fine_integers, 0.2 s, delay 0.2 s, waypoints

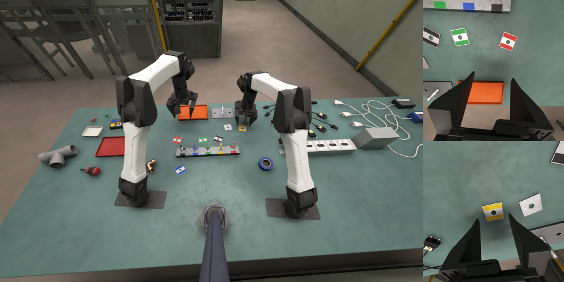R 461 -130 829, 4 2 -100, 1 100 2, 60. L 419 178 909, -4 1 -100, 5 100 1, 75. Camera -88 5 1435, 58 4 -81, 6 -100 0
46067,-13032,82869,106,31004,334,6000,41922,17768,90913,-804,-31042,-112,7500

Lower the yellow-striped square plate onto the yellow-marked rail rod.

46066,-13032,82469,105,31004,334,6000,41922,17768,90914,-804,-31042,-112,7500
